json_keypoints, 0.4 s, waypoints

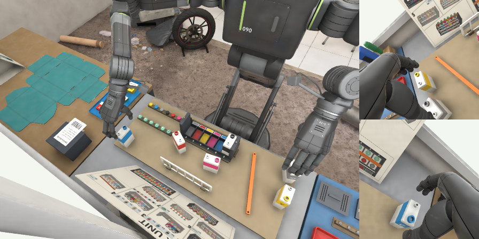R 584 -286 138, -1 0 -100, 100 -2 -1, 78, tips 15 0 124, 24 94 126, 7 93 126, -10 40 66, -22 39 60. L 417 259 200, 0 0 -100, -100 0 0, 96, tips 15 12 123, 21 -106 124, 4 -106 125, -13 -107 122, -28 -104 102. Base. Camera 787 156 772, -44 -35 -83, -53 84 -8
{"right": {"points": [585.3, -286.2, 258.1, 535.3, -285.3, 138.5, 633.5, -287.1, 137.8], "thumb": [14.6, 0.2, 124.2], "index": [23.6, 93.6, 125.8], "middle": [6.8, 93.3, 125.5], "ring": [-10.3, 40.3, 65.8], "little": [-21.8, 38.7, 59.9]}, "left": {"points": [416.7, 259.2, 319.9, 359.1, 259.3, 199.7, 475.1, 259.0, 200.0], "thumb": [15.1, 12.0, 123.1], "index": [21.1, -105.7, 124.2], "middle": [4.0, -106.2, 125.3], "ring": [-12.5, -106.9, 121.6], "little": [-28.1, -104.4, 102.2]}, "base": [0.0, 0.0, 0.000]}

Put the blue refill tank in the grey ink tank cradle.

{"right": {"points": [590.3, -298.8, 243.8, 540.8, -298.2, 123.9, 639.0, -300.1, 123.7], "thumb": [14.6, 0.3, 124.2], "index": [23.6, 93.8, 125.8], "middle": [6.8, 93.5, 125.5], "ring": [-10.4, 40.7, 65.0], "little": [-21.5, 38.6, 60.0]}, "left": {"points": [417.3, 259.9, 319.6, 359.3, 260.0, 199.6, 475.3, 259.9, 199.6]}, "base": [-0.1, 0.1, 0.000]}
